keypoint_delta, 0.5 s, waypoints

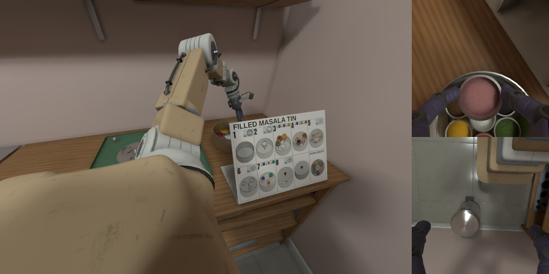R 299 376 -227, 0 100 0, -26 0 96, 126, tips 0 -74 146, 0 74 147. L 192 358 633, 40 91 -9, -22 0 -98, 51, tips 0 34 146, 0 -34 146. Base. Head 75 35. Camera 501, 0 58 81, 100 0 0

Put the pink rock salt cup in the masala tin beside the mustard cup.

R500500500 L501579501504500514497500485t500488497i500518496 B500500500 E499500
